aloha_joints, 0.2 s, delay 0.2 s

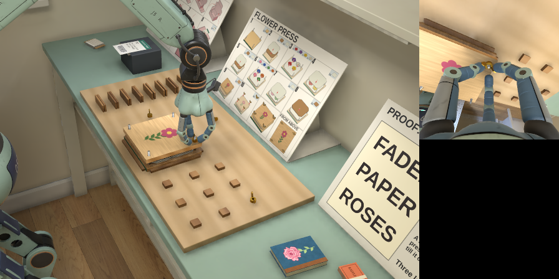R joints 12 39 92 3 42 75, 518 -115 879, 0 1 -100, 2 -100 -1, 20, tips 0 -18 146, 15 9 146, -16 8 147. Torso joints 283. Base. Camera 161 -1090 1632, 31 75 -59, 93 -36 3
[0.214, 0.674, 1.611, 0.049, 0.733, 1.302, 0.14, 0.000, -0.018, 0.146, 0.015, 0.009, 0.146, -0.016, 0.008, 0.147, 0.283, 0.000, 0.000, 0.000]

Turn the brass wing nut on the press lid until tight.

[0.201, 0.671, 1.618, 0.047, 0.732, 2.240, 0.13, 0.000, -0.018, 0.146, 0.014, 0.009, 0.146, -0.015, 0.008, 0.147, 0.283, 0.000, 0.000, 0.000]
